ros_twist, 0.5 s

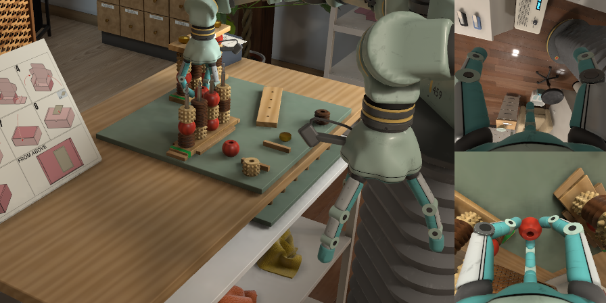R 440 -623 69, 0 0 -100, 50 86 0, 33, tips 0 -25 145, 21 12 145, -21 12 145. L 390 357 310, 0 0 -100, 0 -100 0, 142, tips 0 82 147, 71 -41 147, -71 -41 147. Base. Camera 731 1064 826, -19 -86 -48, -98 19 3

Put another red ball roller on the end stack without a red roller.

right_twist: {linear: {x: -0.031, y: 0.085, z: 0.203}, angular: {x: 0.01, y: 0.00, z: 0.28}}
right_gripper: {position: 0.018}
right_thumb: {thumb_x: 0.000, thumb_y: -0.002, thumb_z: 0.001}
right_index: {index_x: 0.002, index_y: 0.001, index_z: 0.002}
right_middle: {middle_x: -0.002, middle_y: 0.001, middle_z: 0.001}
left_twist: {linear: {x: -0.001, y: 0.000, z: 0.000}, angular: {x: 0.00, y: 0.00, z: 0.00}}
left_gripper: {position: 0.142}
left_thumb: {thumb_x: 0.000, thumb_y: 0.000, thumb_z: 0.000}
left_index: {index_x: 0.000, index_y: 0.000, index_z: 0.000}
left_middle: {middle_x: 0.000, middle_y: 0.000, middle_z: 0.000}
cmd_vel: {linear: {x: 0.000, y: 0.000}, angular: {z: 0.000}}
